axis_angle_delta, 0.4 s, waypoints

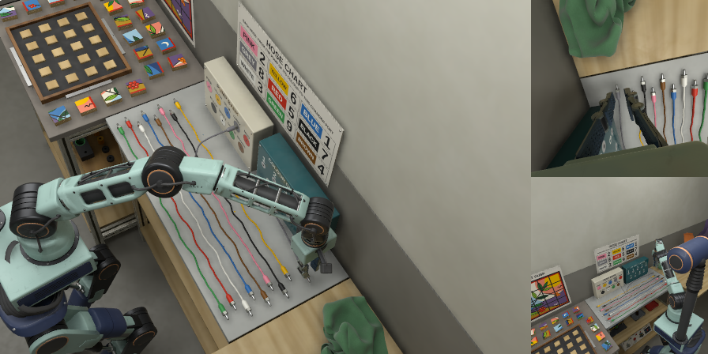R 552 -438 108, 6 -2 -100, -100 4 -6, 24. Base. Camera -12 -875 1543, 37 42 -83, 81 -58 6

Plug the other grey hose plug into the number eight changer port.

position: 1.6 0.1 -3.8; rotation: 0.24 0.13 -0.96 3.6
